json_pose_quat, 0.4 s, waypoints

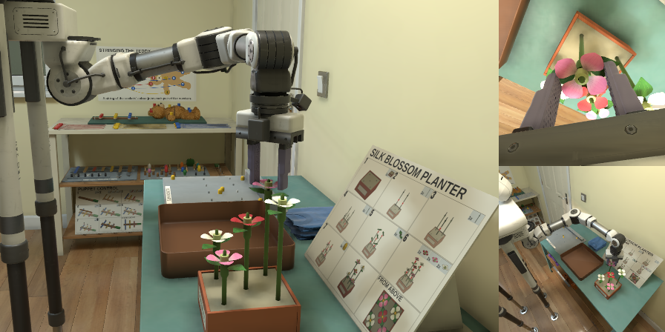R 627 -442 244, 2 1 -100, 71 -70 1, 47. Base. Camera 434 -1248 466, 19 95 -23, 98 -19 2
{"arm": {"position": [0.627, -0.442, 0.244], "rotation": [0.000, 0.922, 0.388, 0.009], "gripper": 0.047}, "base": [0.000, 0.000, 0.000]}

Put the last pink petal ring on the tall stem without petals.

{"arm": {"position": [0.627, -0.442, 0.238], "gripper": 0.062}}
